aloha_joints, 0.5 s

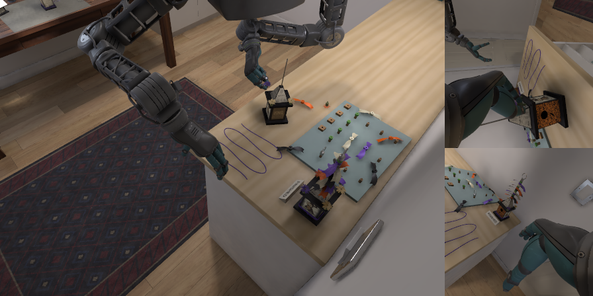R joints -24 56 23 122 76 -68 -26, 412 -386 1016, 1 0 -100, 78 63 0, 96, tips 15 -12 123, 21 106 124, 4 106 125, -13 107 122. L joints 0 20 -105 124 -67 -99 13, 131 -14 933, 67 43 -61, -54 84 1, 1, tips 15 -36 125, 15 -60 126, 6 -44 71, -10 -40 63. Torso joints 451. Base. Camera 815 -533 1612, -55 28 -79, 43 90 1
[0.007, 0.356, -1.837, 2.158, -1.168, -1.726, 0.233, 0.01, 0.015, -0.036, 0.125, 0.015, -0.060, 0.126, 0.006, -0.044, 0.071, -0.010, -0.040, 0.063, -0.416, 0.969, 0.400, 2.123, 1.322, -1.183, -0.452, 1.00, 0.015, -0.012, 0.123, 0.021, 0.106, 0.124, 0.004, 0.106, 0.125, -0.013, 0.107, 0.122, 0.451, 0.000, 0.000, 0.000]

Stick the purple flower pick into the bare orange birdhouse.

[-0.022, 0.359, -1.810, 2.146, -1.189, -1.698, 0.243, 0.00, 0.015, -0.040, 0.124, 0.015, -0.057, 0.125, 0.006, -0.044, 0.071, -0.010, -0.040, 0.064, -0.416, 0.970, 0.401, 2.123, 1.323, -1.184, -0.451, 1.00, 0.015, -0.012, 0.123, 0.021, 0.106, 0.124, 0.004, 0.106, 0.125, -0.013, 0.107, 0.122, 0.450, 0.000, 0.000, 0.000]
